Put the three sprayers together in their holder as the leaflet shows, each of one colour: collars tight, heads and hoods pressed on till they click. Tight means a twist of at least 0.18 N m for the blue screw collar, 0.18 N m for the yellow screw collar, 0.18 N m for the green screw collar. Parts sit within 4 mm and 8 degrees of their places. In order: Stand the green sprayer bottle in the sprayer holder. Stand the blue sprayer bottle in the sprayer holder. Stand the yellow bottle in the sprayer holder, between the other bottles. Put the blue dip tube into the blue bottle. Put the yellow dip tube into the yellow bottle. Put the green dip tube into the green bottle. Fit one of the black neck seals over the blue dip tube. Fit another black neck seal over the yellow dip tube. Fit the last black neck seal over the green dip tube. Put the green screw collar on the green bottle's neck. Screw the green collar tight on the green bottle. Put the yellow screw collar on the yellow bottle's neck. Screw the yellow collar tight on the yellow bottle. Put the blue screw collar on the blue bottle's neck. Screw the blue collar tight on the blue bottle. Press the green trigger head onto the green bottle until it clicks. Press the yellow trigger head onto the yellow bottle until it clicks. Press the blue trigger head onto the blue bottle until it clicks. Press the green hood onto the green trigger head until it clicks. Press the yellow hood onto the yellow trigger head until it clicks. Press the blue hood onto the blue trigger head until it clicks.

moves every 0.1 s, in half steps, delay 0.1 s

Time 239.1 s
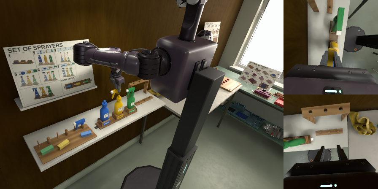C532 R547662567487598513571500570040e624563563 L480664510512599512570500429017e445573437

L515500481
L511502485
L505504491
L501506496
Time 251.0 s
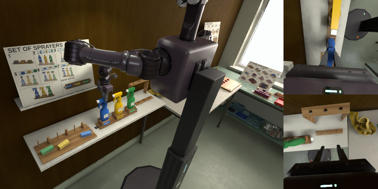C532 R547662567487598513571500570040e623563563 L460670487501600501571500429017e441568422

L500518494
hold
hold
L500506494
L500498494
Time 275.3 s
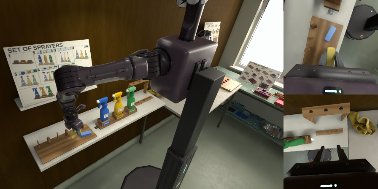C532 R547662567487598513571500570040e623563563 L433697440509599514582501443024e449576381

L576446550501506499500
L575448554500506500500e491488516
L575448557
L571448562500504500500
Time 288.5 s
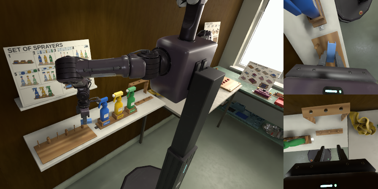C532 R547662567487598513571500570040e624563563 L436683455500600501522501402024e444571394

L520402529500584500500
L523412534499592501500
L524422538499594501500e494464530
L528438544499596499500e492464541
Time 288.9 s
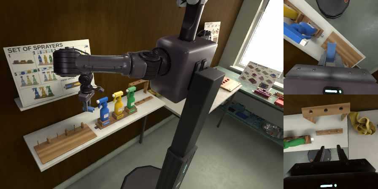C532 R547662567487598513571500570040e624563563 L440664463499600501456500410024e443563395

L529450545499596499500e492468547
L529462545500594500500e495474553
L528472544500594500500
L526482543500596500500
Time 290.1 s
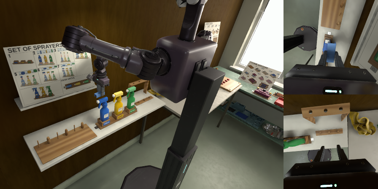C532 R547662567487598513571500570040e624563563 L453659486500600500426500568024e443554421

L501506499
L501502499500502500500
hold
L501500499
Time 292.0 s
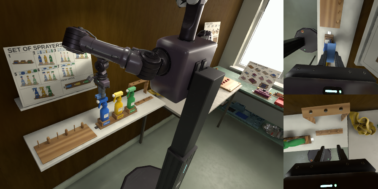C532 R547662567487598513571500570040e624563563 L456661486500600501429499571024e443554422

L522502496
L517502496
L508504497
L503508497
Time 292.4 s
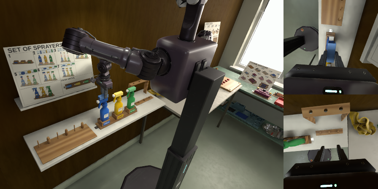C532 R547662567487598513571500570040e624563563 L460661486501600503429499571024e442555421

L500510497
L500510497
L500512497
L500516497
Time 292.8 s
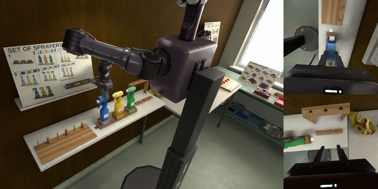C532 R547662567487598513571500570040e624563563 L460664486501600502429499571024e442557422

L501516499
L503516497
L500516497
L500516497e499518504
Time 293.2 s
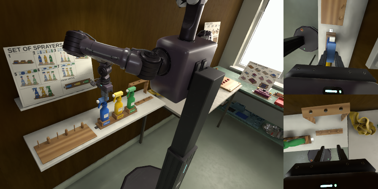C532 R547662567487598513571500570040e624563563 L460667486501600502429499571024e442558423

L501520496e497524500
L500524494e497524500
L500524494e499520504
L498526493
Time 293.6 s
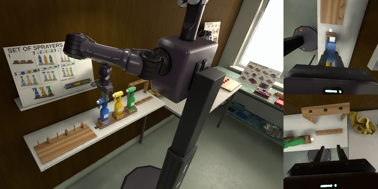C532 R547662567487598513571500570040e623563563 L460668486500600503429498571024e442561423

L500528492
L500526492499500499500
L500518492
L498508490
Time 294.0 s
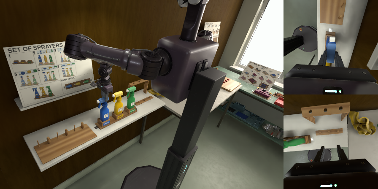C532 R547662567487598513571500570040e623563563 L460668486500600503429498571024e442561423

L500500492
L501492493
L503488494
L503488497
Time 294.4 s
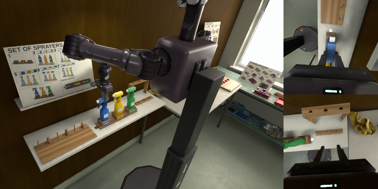C532 R547662568487598513571500570040e624563563 L460667486501600503429499571024e442561421

hold
hold
L500498497
hold
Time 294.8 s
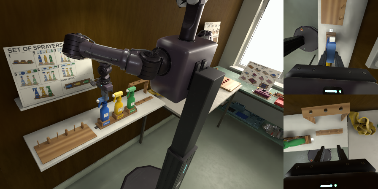C532 R547662567487598513571500570040e624563563 L460666486501600503429499571024e442560421

hold
hold
L503502497
L503506497
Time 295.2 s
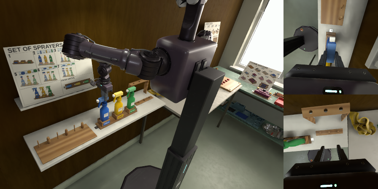C532 R547662567487598513571500570040e624563563 L460667486501600503429499571024e442560421

L500508497
L500506497500500500516
hold
hold
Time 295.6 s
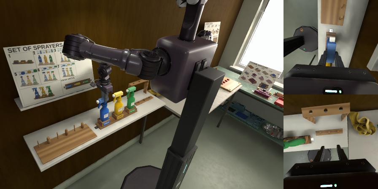C532 R547662567487598513571500570040e624563563 L460668485501600503429499571024e442561422

hold
hold
hold
L501496499
L500484497
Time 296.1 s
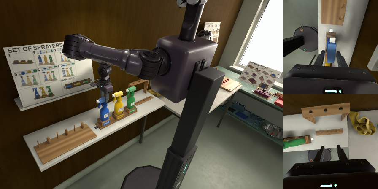C532 R547662567487598513571500570040e624563563 L460667485501600503429499571040e442561422

L503468494
L512444478
L524424459499500501500
L533420443496500502500
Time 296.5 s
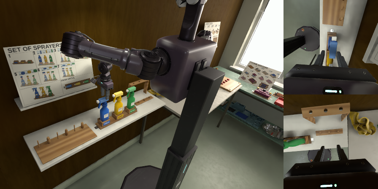C532 R547662567487598513571500570040e624563563 L463654480500600502429498571040e442556415

L538424434494500503500
L538440434494500503500e506472457
L534458442496500502500e510470468
L524486459496500502500e506478487
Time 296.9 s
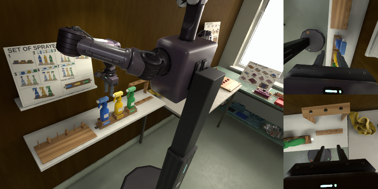C532 R547662567487598513571500570040e624563563 L470643468498600500429499571040e444550405

L513506477e504488504
L507510490
hold
hold
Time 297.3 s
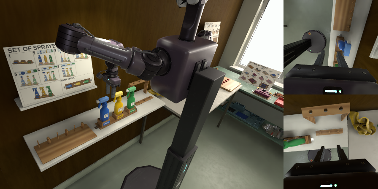C532 R547662567487598513571500570040e623563563 L472644466498600498429499571040e444548405

hold
hold
hold
hold
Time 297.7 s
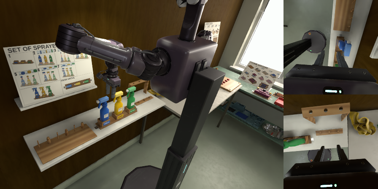C532 R547662567487598513571500570040e624563563 L472644465498600498429500571040e444548405

hold
hold
hold
hold
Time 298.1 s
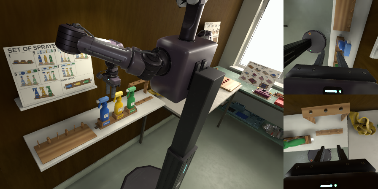C532 R547662567487598513571500570040e624563563 L472644466498600498429500571040e444548405

hold
hold
hold
hold
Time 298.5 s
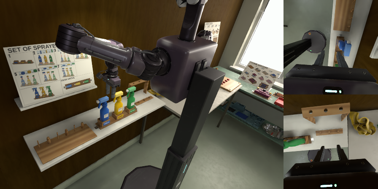C532 R547662567487598513571500570040e624563563 L472644466498600498429500571040e444548405

done
